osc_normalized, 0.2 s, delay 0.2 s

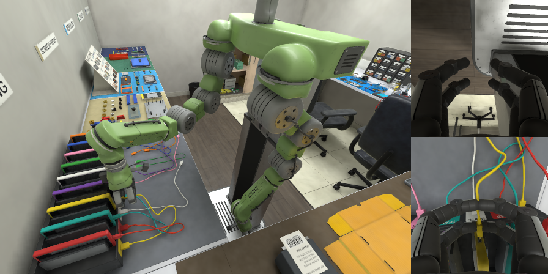R 526 134 918, -2 14 -99, 1 99 14, 0, tips 19 -6 130, 18 4 130, -18 9 129, -18 -10 129. L 18 198 462, -27 0 -96, 0 -100 0, 30, tips 18 23 147, 18 -23 147, -18 -23 147, -18 23 147. Base. Camera 424 553 1495, -29 -72 -63, -94 34 4

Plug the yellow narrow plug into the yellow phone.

[0.028, -0.001, 0.000, 0.000, 0.000, 0.000, 1.00, 0.000, 0.000, 0.000, 0.000, 0.000, 0.000, 0.000, 0.000, 0.000, 0.000, 0.000, 0.000, 0.000, 0.000, 0.000, 0.000, 0.000, 0.000, 0.52, 0.000, 0.000, 0.000, 0.000, 0.000, 0.000, 0.000, 0.000, 0.000, 0.000, 0.000, 0.000, 0.000, 0.000, 0.000]
